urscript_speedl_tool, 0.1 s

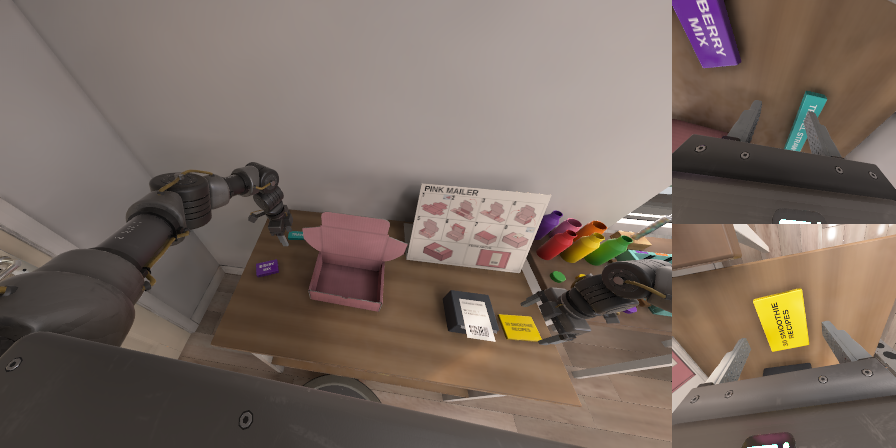R 598 704 209, -9 100 0, -7 0 -100, 99. L -192 702 530, 12 99 -2, 6 1 100, 59. Base. Camera 771, 0 76 65, 100 0 0

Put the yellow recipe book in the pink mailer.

speedl(in_tool([-0.006, 0.001, 0.123, 0.04, -0.09, 0.04]), a=5) # right
rq_move(26) # right
speedl(in_tool([0.000, 0.000, 0.000, 0.00, 0.00, 0.00]), a=5) # left
rq_move(117) # left
set_base([0.000, 0.000, 0.00])
